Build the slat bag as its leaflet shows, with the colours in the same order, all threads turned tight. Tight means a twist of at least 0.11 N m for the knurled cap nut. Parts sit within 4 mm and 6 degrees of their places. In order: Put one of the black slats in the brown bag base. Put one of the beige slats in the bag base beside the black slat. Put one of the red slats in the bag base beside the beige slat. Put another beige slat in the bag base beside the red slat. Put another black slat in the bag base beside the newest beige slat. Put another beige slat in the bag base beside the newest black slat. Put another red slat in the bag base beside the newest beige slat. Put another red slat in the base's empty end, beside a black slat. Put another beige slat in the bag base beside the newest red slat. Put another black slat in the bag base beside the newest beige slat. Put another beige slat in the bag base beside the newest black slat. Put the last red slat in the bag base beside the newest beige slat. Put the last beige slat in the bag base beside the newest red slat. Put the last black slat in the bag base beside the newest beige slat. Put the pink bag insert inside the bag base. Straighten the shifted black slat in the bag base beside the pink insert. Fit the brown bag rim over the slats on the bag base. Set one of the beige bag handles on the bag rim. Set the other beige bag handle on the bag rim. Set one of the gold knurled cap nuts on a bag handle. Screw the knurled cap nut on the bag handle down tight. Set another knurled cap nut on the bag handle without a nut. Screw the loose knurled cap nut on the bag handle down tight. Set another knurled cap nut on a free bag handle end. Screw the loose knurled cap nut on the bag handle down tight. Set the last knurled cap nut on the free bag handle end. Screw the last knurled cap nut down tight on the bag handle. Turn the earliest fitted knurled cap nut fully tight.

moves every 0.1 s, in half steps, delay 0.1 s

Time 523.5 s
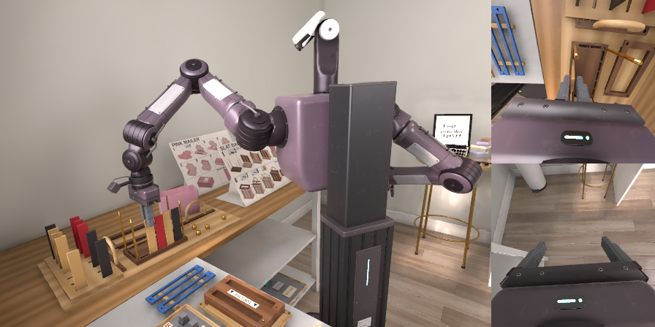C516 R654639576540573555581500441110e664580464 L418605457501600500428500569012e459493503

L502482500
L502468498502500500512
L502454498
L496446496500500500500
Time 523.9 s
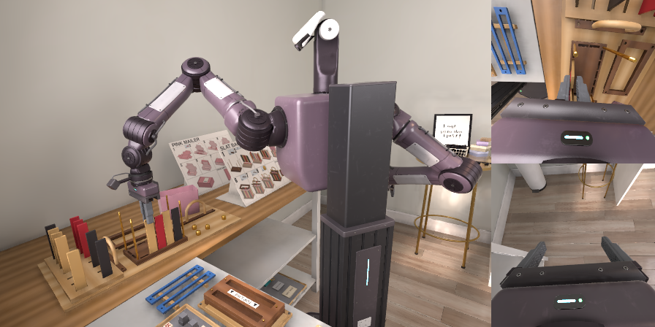C516 R654639576540573555581500441110e664580464 L418601457501600501428500569012e461492503

L478452491
L455464482
L427478471
L407488463
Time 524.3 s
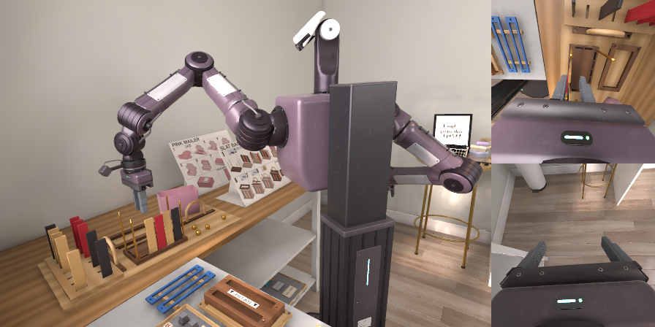C516 R654639576540573555581500441110e664580464 L413591455500600500428500569024e462488501

L396496460500500502500
L396504458
L409512463
L427520471
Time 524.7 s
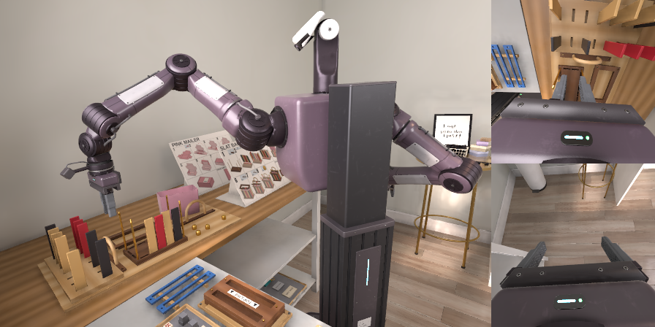C516 R654639576540573555581500441110e664580464 L391590447500600501428500569024e449491486

L453524484
L478524491
L494518496
L500510498
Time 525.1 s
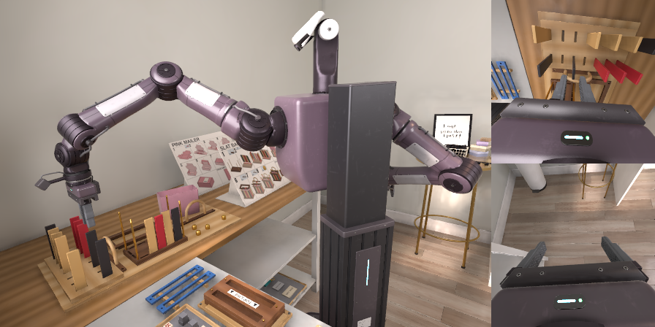C516 R654639576540573555581500441110e663580464 L380596443500600501428500569024e442497477

L502502500
hold
hold
L502500498
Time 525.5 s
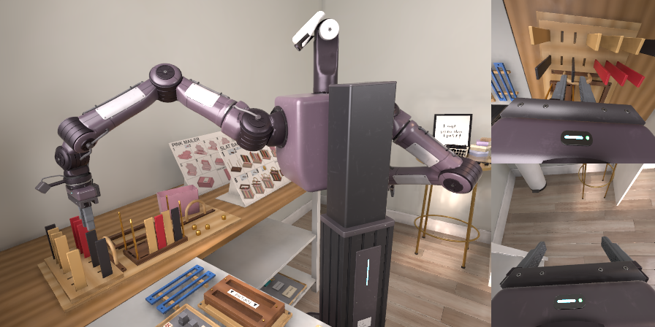C516 R654639576540573555581500441110e663580464 L379597443500600500428500569024e442498477

L502508498
L504518500
L504528500
L504532498
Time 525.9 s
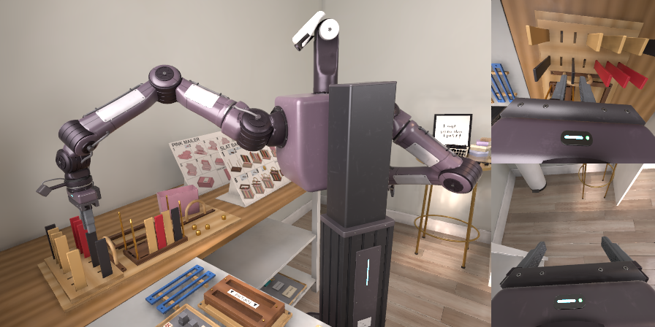C516 R654639576540573555581500441110e664580464 L379599443500600501428500569024e441499477

L502526498
L502516500
hold
hold
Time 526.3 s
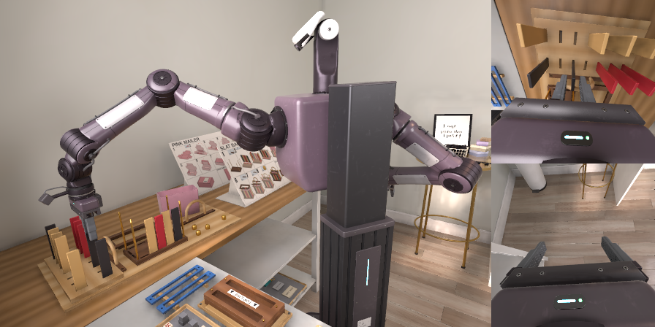C516 R654639576540573555581500441110e664580464 L380606443500600500428500569024e439502477

L502498500500500500476
hold
hold
hold
hold
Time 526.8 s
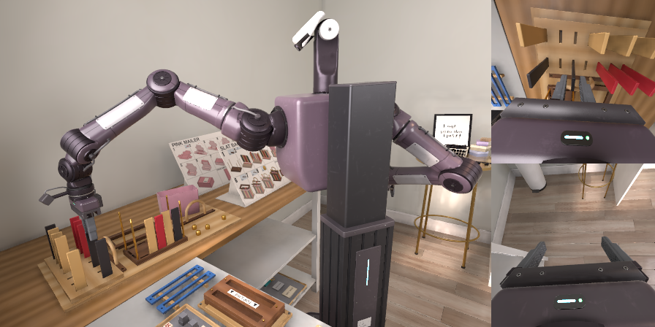C516 R654639576540573555581500441110e664580464 L380606443500600500428500569024e439502477

hold
hold
hold
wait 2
L502486498
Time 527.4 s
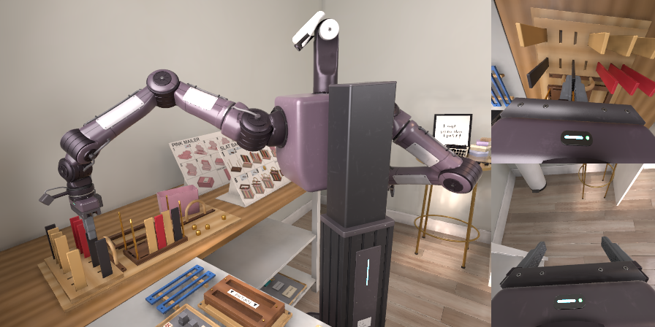C516 R654639576540573555581500441110e664580464 L380606443500600500428500569005e439502477

L502470498
L504450498
L506430500
L512408502
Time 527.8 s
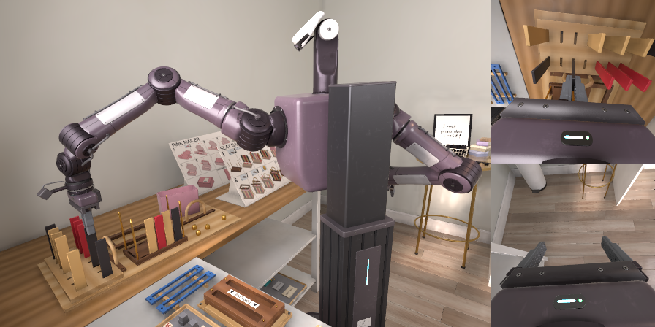C516 R654639576540573555581500441110e664580464 L380602443500600500428500569005e441499477

L520392503
L536390507
L552398510
L567418516
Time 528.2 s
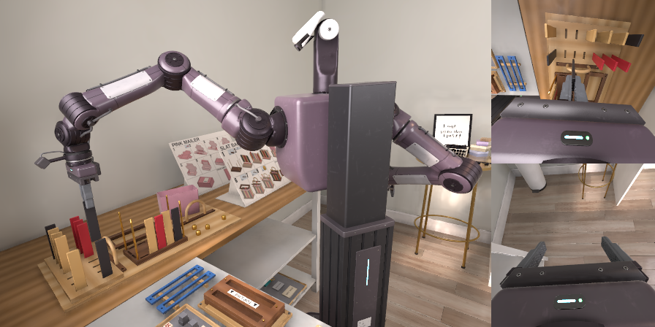C516 R654639576540573555581500441110e664580464 L384578444500600500428500569005e449488479

L579440519
L589464521
L591484521
L577500515
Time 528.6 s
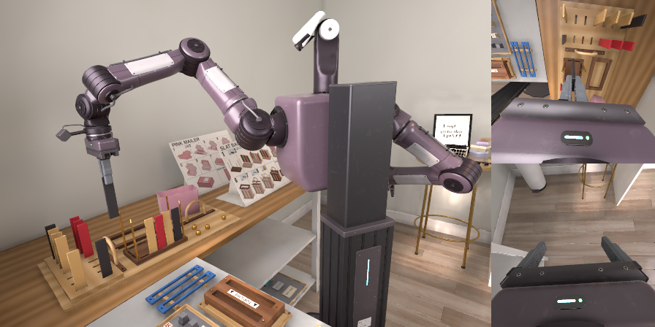C516 R654639576540573555581500441110e664580464 L400565448499600500428499569005e463479489

L554512512
L530536505
L512562500
L504590498
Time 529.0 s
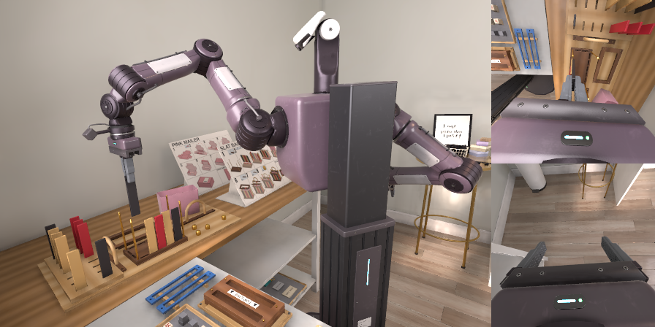C516 R654639576540573555581500441110e664580464 L413567451500600500428500569005e469480498

L500604498
L502602498
L502586498
L502560498
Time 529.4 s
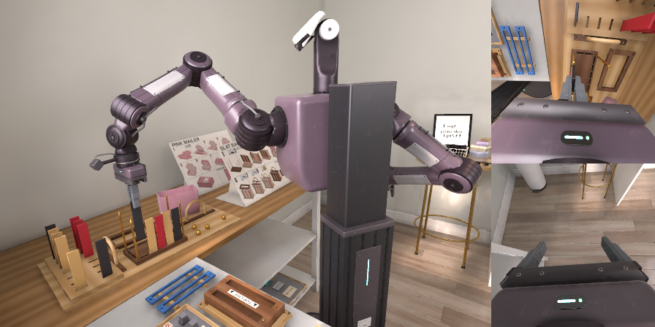C516 R654639576540573555581500441110e664580464 L413589451500600500428500569005e461489500

L502538498
L502520500
L502510498
hold
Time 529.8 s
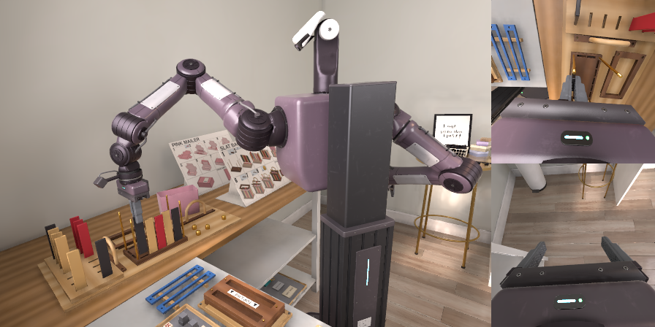C516 R654639576540573555581500441110e664580464 L413599451500600500428500569005e456494500

hold
L502498500
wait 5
L502502498
L502508500
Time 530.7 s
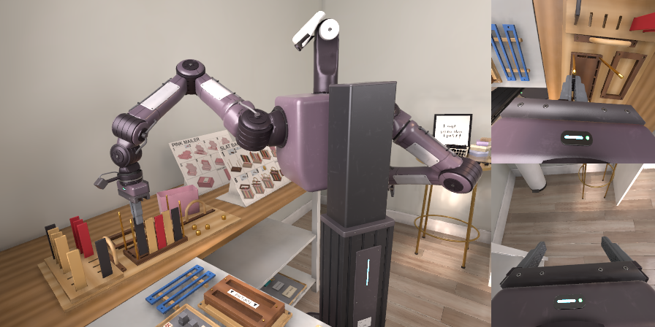C516 R654639576540573555581500441110e664580464 L413599451500600500428500569005e456494500

L502512500
L502512498
L502510498
L502512498
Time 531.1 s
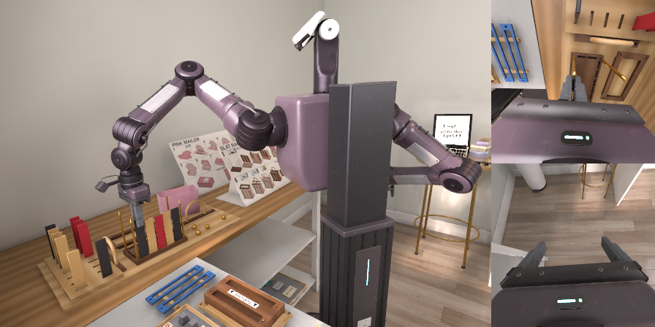C516 R654639576540573555581500441110e664580464 L413602451500600500428500569005e455495500

L502512498
L502512498
hold
hold
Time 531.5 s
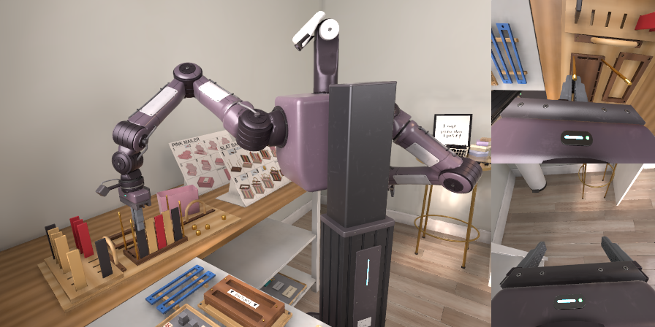C516 R654639576540573555581500441110e664580464 L413605451500600500428500569005e454496500

L502500498500500500510
L500500498500500500507
hold
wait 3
L502496500
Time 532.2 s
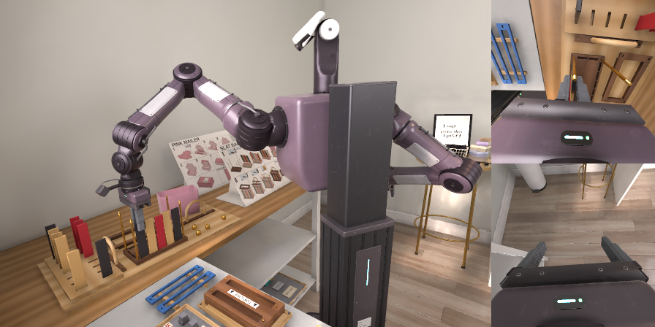C516 R654639576540573555581500441110e664580464 L413605451500600500428500569012e454496500

L502482500e508486498
L502464498500500500512
L502448498
L500440496
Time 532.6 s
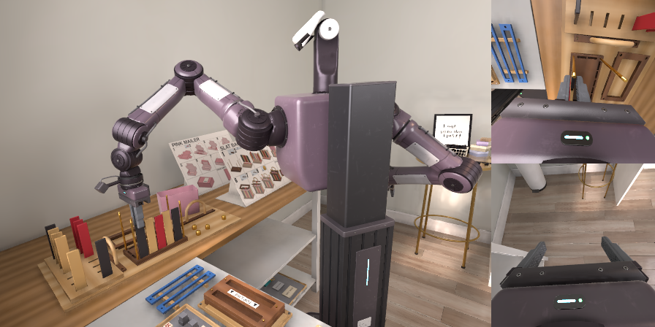C516 R654639576540573555581500441110e664580464 L413601451500600500428500569012e455494500

L487450484498500502500
L471468467496500504500
L448482442492500506500
L429492421490500508500
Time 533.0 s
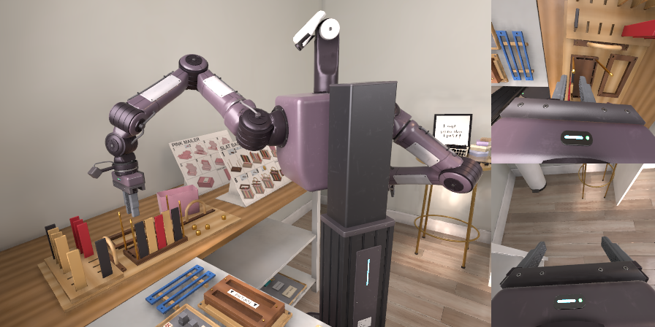C516 R654639576540573555581500441110e664580464 L410591448498600499428500569024e458490498

L419498409488500512500
L416504405486500513500
L421510413486500513500
L429516423488500512500
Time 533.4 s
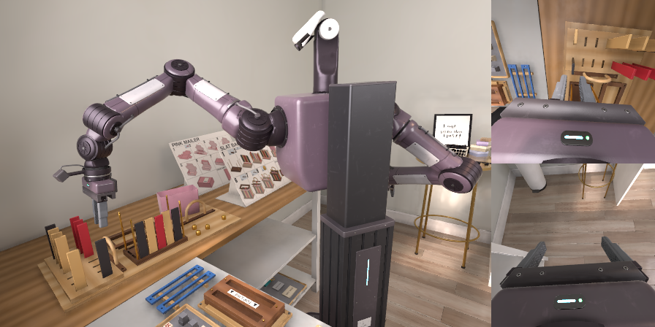C516 R654639576540573555581500441110e664580464 L393590429491599490428501569024e447495488

L452522446492500510500
L473526469496500506500
L489520486
L500510496
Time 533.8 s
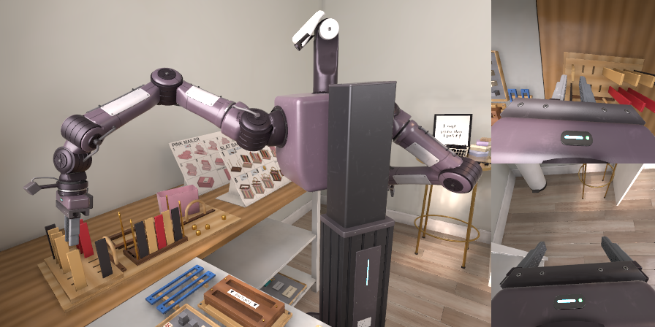C516 R654639576540573555581500441110e664580464 L381595417485598484428500569024e440501479

L502504500
hold
hold
hold
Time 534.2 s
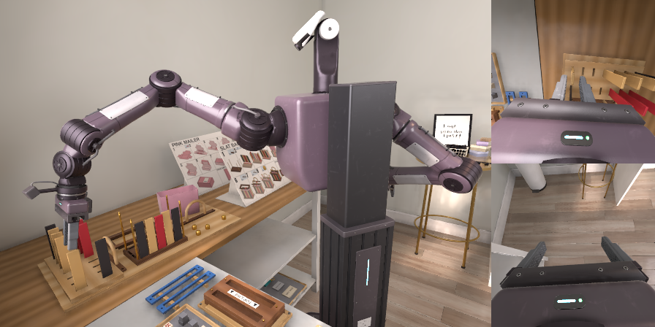C516 R654639576540573555581500441110e663580464 L381597417485598484428500569024e440502479

L504508498
L504520498
L504528498
L502532500
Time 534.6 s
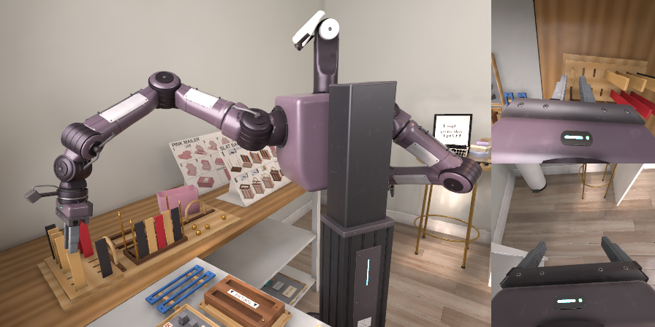C516 R654639576540573555581500441110e664580464 L381600417485598484428500569024e439503478

L502526498
L502516500
L502506500
hold
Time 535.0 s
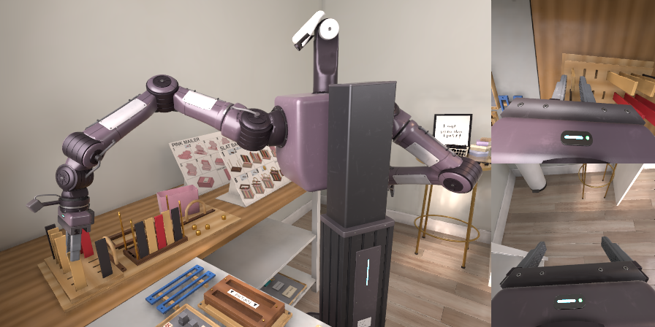C516 R654639576540573555581500441110e664580464 L381606417485598484428500569024e438505478

hold
L502498498500500500476
hold
hold
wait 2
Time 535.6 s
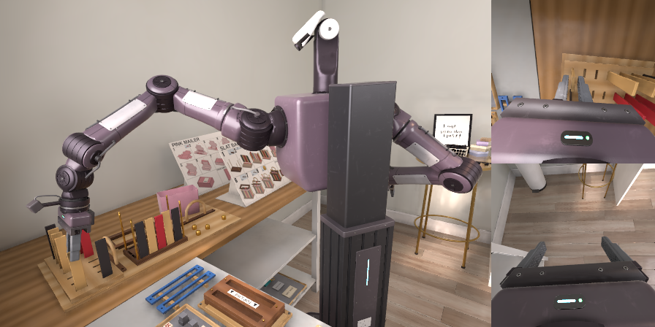C516 R654639576540573555581500441110e664580464 L381606417485598484428500569010e438505478

hold
hold
hold
L502484500
L502468500
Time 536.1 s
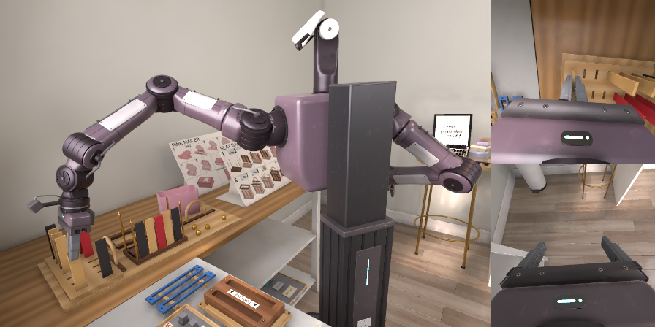C516 R654639576540573555581500441110e664580464 L381606417485598484428500569005e438505478

L504448500
L504430498500502500500
L504412498500506500500
L502404500500512500500
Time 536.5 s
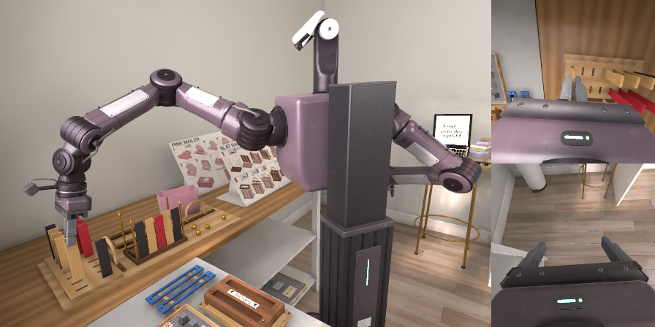C516 R654639576540573555581500441110e664580464 L381593417484597484429500570005e440501479

L504412506500530500500
L506426512500548500500
L513436518500556500500
L519440525502558500500
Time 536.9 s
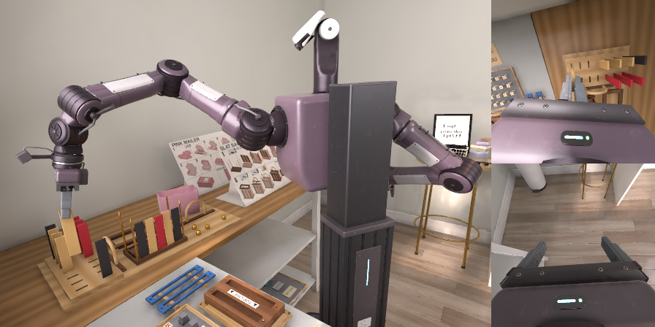C516 R654639576540573555581500441110e664580464 L381575419481597488450500587005e445494481

L527448537502558500500e528468511
L532460545500558500500e538460513
L538474553500558500500e543460516
L540484555500558500500e543462516
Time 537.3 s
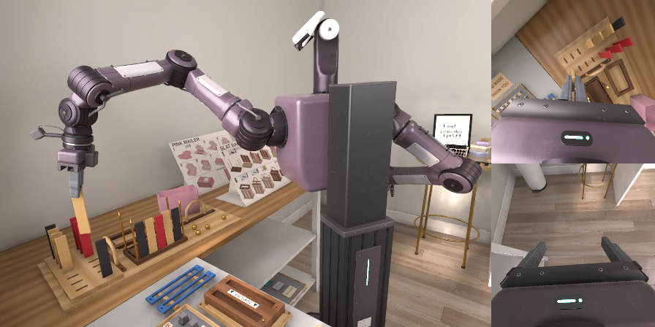C516 R654639576540573555581500441110e664580464 L387565428478597498492500600005e451488483

L540492557500558500500e539470517
L542498556500558498500e537476517
L544500556500558498500e537478515
L542500556502558500500e536478513
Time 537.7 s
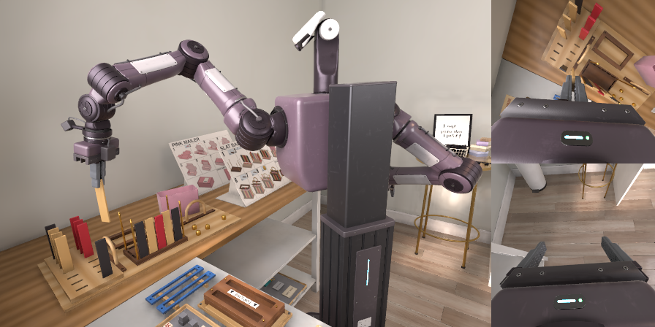C516 R654639576540573555581500441110e664580464 L396564440479598507535501594005e460481488

L540502551502552500500e532482509
L534512543500546498500e521492513
L521534527500530500500
L508558512500514500500
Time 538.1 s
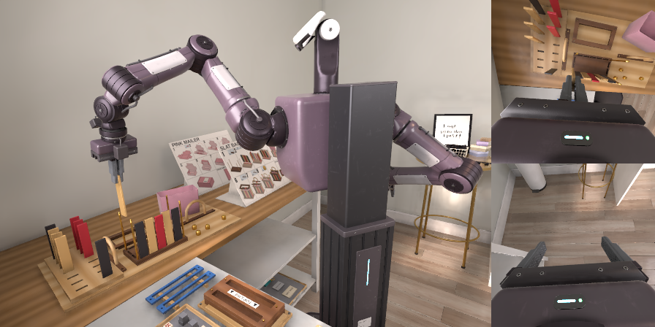C516 R654639576540573555581500441110e664580464 L403566451484598515567500574005e466478491

L502586500
L502604496
L502602498
L502588498
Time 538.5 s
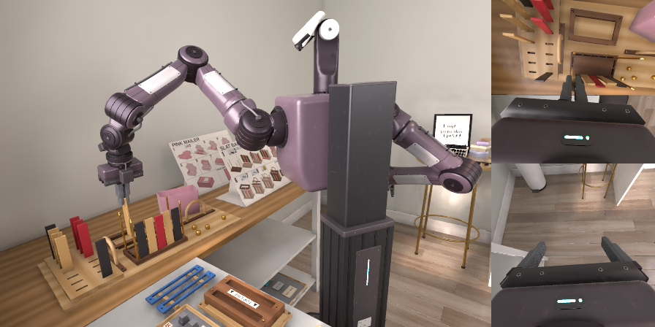C516 R654639576540573555581500441110e664580464 L404586452485598515570500572005e459484492

L502562498
L502538498
L502520498
L502510498
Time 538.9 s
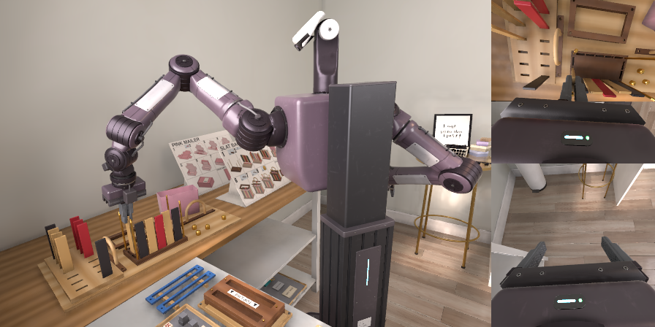C516 R654639576540573555581500441110e664580464 L404599452484598515569500572005e453491492

hold
hold
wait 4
L502502500
L502508502
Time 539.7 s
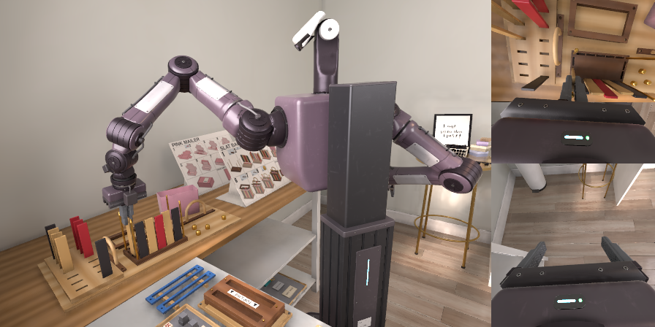C516 R654639576540573555581500441110e664580464 L404599452484598515569500572005e452491491

L502512500
L502512500
L502512500
L502512498
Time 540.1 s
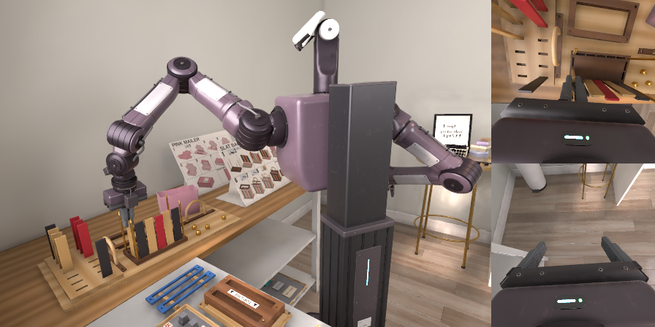C516 R654639576540573555581500441110e664580464 L404602452484598515569500572005e451492491

L502516498
L502520498e494504492
L500510500
hold
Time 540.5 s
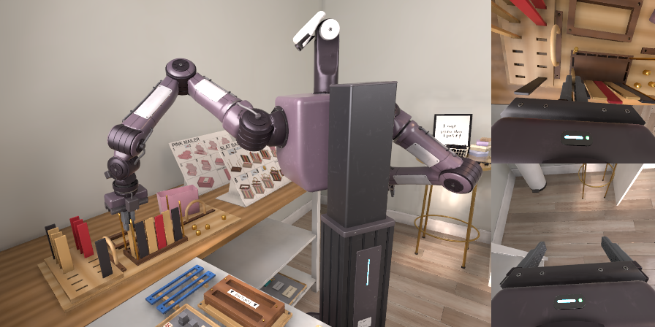C516 R654639576540573555581500441110e664580464 L404605452484598515569500572005e450493491

hold
hold
L502500498502500500510
L502500498502500500507
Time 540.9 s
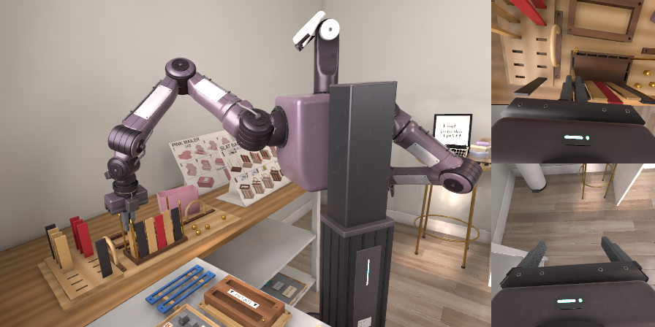C516 R654639576540573555581500441110e664580464 L404605452484598515569501572005e450493491

hold
hold
hold
hold
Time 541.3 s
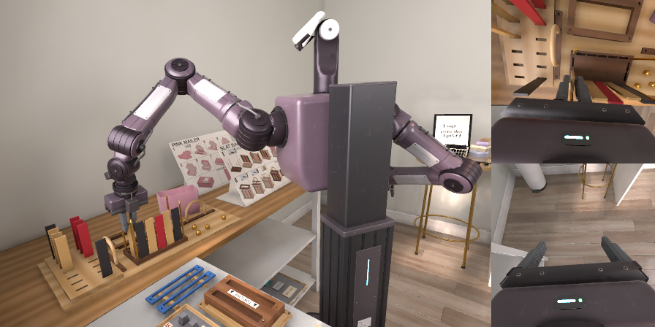C516 R654639576540573555581500441110e664580464 L404605452484598515569500572015e450493490

L502496498
L502480498
L502464500500500500512
L500452500498502500500
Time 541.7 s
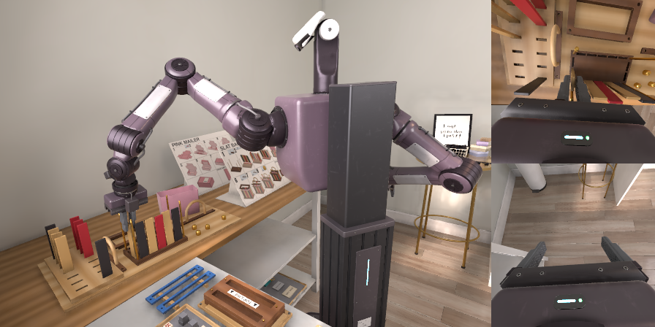C516 R654639576540573555581500441110e664580464 L404604452484597516569500572012e450493490

L494450500498508498500
L482462503494524494500
L472478501488540488500
L464490501481550487500
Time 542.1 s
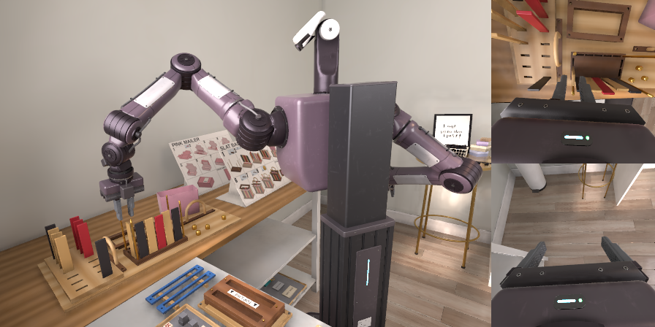C516 R654639576540573555581500441110e664580464 L402594453487598514575500566024e453490492

L460494501480552489500
L460494501480554491500
L460494501480554493500
L458498502478554497500
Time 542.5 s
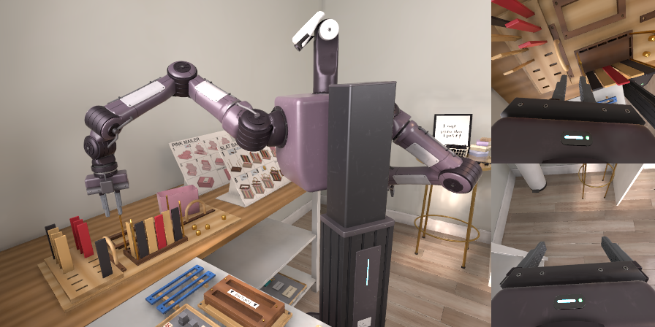C516 R654639576540573555581500441110e664580464 L394593453499600504593500537024e450496494

L456498500478554499500
L454498502478556501500
L454498502478556503500
L454498502478554505500e505536532
